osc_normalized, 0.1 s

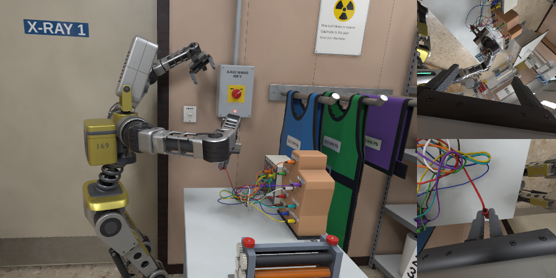R 407 -223 997, -7 16 -98, -98 17 10, 11. L 438 46 1391, -10 -78 -62, 51 -58 64, 110. Base. Camera -197 -1172 1385, 47 85 -23, 88 -48 4

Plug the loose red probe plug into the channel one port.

[0.056, 0.015, 0.041, -0.033, -0.053, -0.173, 1.00, 0.000, 0.000, 0.000, 0.000, 0.000, 0.000, -1.00, 0.000, 0.000, 0.000]
